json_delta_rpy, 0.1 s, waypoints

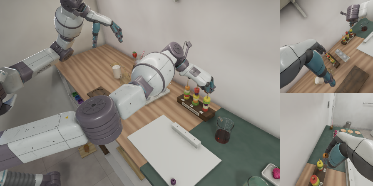R 1065 -101 202, 45 12 -89, 25 -97 0, 9, tips 21 37 152, 24 76 154, 9 56 79. L 689 274 398, 0 0 -100, -100 0 0, 119, tips 21 14 152, 30 -130 154, 6 -130 154. Base. Camera 584 -700 756, 19 78 -60, 94 -32 -11

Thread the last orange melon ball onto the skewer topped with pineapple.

{"right": {"position": {"x": 0.3, "y": -1.6, "z": -0.4}, "rotation": {"roll": -0.1, "pitch": -0.5, "yaw": -0.1}, "grip": 0.00, "thumb": {"thumb_x": 4.8, "thumb_y": 23.2, "thumb_z": -7.1}, "index": {"index_x": 3.7, "index_y": -23.9, "index_z": -8.8}, "middle": {"middle_x": 0.0, "middle_y": -1.0, "middle_z": 0.8}}, "left": {"position": {"x": -0.2, "y": -0.4, "z": 0.2}}, "base": {"forward": 0.2, "left": 0.0, "turn_left": 0.0}}
